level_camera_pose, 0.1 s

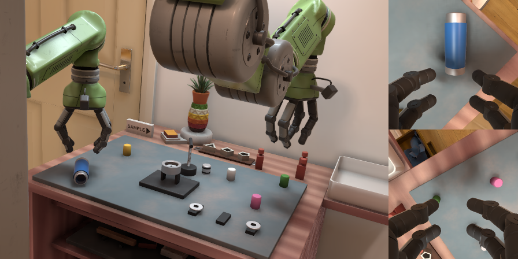R 237 280 873, 0 100 0, -79 0 -62, 33, tips 18 -25 147, 18 25 147, -18 25 147, -18 -25 147. L -218 357 910, 0 100 0, -98 0 -20, 43, tips 18 30 146, 18 -29 146, -18 -29 146, -18 29 146. Base. Camera 429, 3 31 95, 99 -10 0
R559570468500600500421500438033t500500500i500500500m500500500r500500500 L445589477500600500402500480043t500500500i500500500m500500500r500500500 B500500500

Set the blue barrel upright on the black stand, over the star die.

L445590478500600500402500479044m500499500r500501500
